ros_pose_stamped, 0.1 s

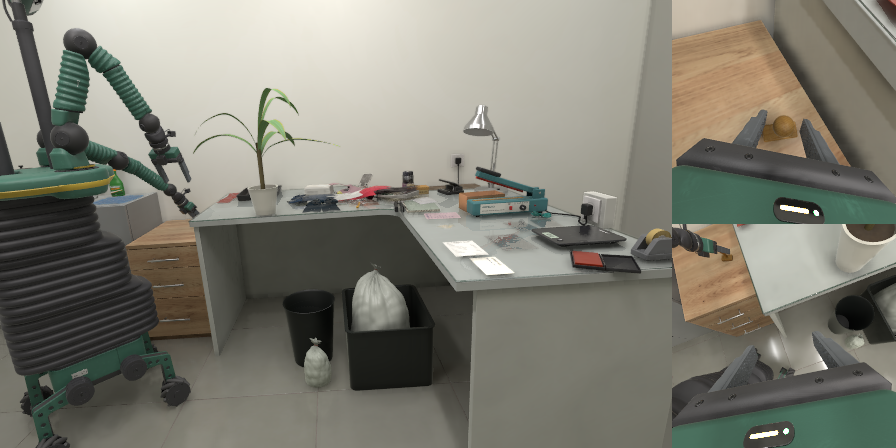R 412 -159 984, 36 30 -88, 64 -77 0, 90. L 713 409 657, 59 9 -80, 16 -99 0, 55. Base. Camera -179 -1792 1174, 65 72 -26, 73 -68 -6
right_pose: {position: {x: 0.4119, y: -0.1592, z: 0.9837}, orientation: {x: -0.912, y: -0.331, z: -0.228, w: 0.081}}
right_gripper: {position: 0.0903}
left_pose: {position: {x: 0.7129, y: 0.4093, z: 0.6574}, orientation: {x: -0.946, y: -0.076, z: -0.314, w: 0.025}}
left_gripper: {position: 0.0551}
base: {forward: 0.0000, left: 0.0000, turn_left: 0.000}

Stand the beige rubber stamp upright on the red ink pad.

right_pose: {position: {x: 0.4119, y: -0.1593, z: 0.9836}, orientation: {x: -0.912, y: -0.331, z: -0.228, w: 0.081}}
left_pose: {position: {x: 0.7135, y: 0.4104, z: 0.6558}, orientation: {x: -0.945, y: -0.076, z: -0.316, w: 0.025}}
base: {forward: 0.0000, left: 0.0002, turn_left: 0.000}
